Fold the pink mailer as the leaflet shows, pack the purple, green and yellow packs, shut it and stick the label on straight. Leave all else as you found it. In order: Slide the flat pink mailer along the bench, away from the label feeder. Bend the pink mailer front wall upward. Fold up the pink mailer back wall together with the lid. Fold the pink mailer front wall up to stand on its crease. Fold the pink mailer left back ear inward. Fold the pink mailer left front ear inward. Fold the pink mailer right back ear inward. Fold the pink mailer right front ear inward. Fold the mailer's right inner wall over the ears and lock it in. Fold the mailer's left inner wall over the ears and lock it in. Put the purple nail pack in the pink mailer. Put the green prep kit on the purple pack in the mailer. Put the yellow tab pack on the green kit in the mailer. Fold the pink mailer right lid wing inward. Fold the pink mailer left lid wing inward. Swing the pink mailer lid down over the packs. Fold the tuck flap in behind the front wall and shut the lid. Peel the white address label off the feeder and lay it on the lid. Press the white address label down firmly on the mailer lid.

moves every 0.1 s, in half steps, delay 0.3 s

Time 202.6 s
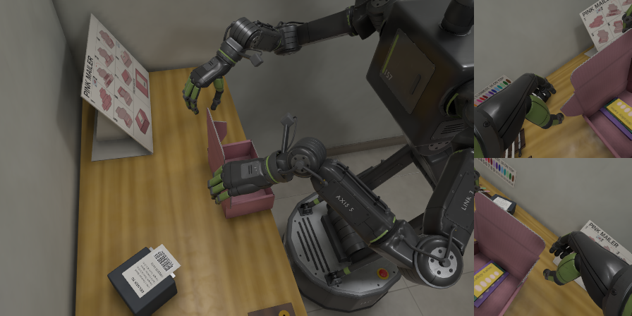C550 R488676438488598482411481459038t515521624i521573625m504574626r487574622l472576609e552670512 L506679372482595524598518504048t515485624i521422626m504422626r488421622l472420609e598661317

R530500406t500501500i500498500m500498500 L507534477537508507500
R528498406t501509498i500495499m500497499 L507534479537510507500
R528498406t500502500i500498500m500498500 L507532479536510506500
R526498414t501507498i500495499m500497499 L506530481533508508500
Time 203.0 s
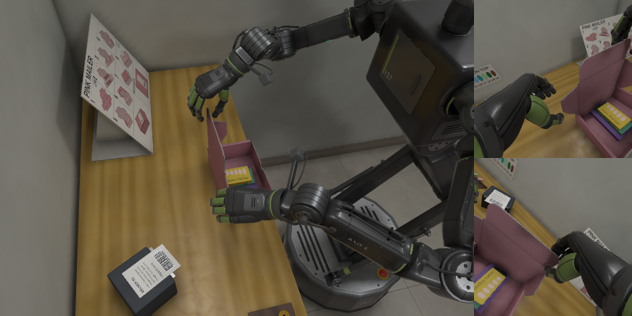C550 R491673424483598496409483461025t515527624i521567625m504567625r487566622l472569609e546667498 L508686368481584550598521503048t515485624i521422626m504421626r488421622l472420609e610664313

R518498447t499496501i500501500m500501500 L504518491521504505500
Rt500506498i500496499m500498499 L502504500508502502500
Rt499495502i500502501m500501501
Rt500504500i500498500m500499500r500494500l500494500
